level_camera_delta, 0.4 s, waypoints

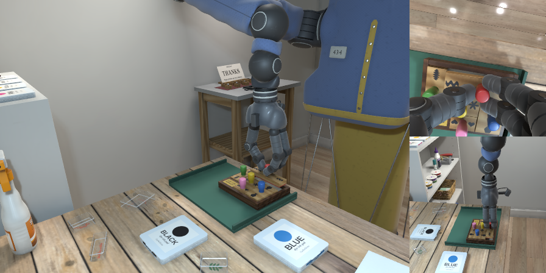R 146 363 743, 2 100 -2, 68 -3 -73, 5, tips 0 -13 176, 15 15 178, -15 14 178. Camera 441, -2 34 94, 100 5 0

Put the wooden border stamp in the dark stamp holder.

R499502501499500500495t500505498i500497499m500497499
